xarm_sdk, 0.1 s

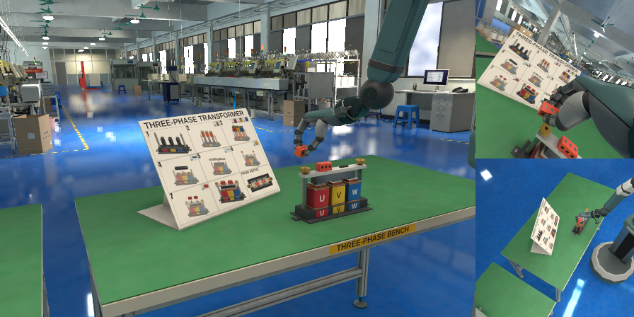R 400 -367 207, 34 -18 -92, 45 -83 33, 15, tips 16 31 124, 25 59 125, 6 62 124. Base. Camera 689 616 416, -11 -97 -23, -99 11 -1
arm.set_servo_cartesian([400.1, -367.0, 207.5, 160.3, -11.8, 32.5])
arm.set_gripper_position(134)
arm.move_thumb(16.2, 30.6, 124.1)
arm.move_index(24.8, 59.3, 125.4)
arm.move_middle(6.4, 62.2, 124.4)
base.move(0.0, 0.0, 0.0)

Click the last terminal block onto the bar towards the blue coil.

arm.set_servo_cartesian([349.7, -389.7, 218.0, 164.6, -10.8, 25.7])
arm.set_gripper_position(4)
arm.move_thumb(17.7, 54.7, 115.1)
arm.move_index(21.8, 45.7, 120.4)
arm.move_middle(5.5, 52.5, 120.5)
base.move(-0.1, 0.0, 0.0)
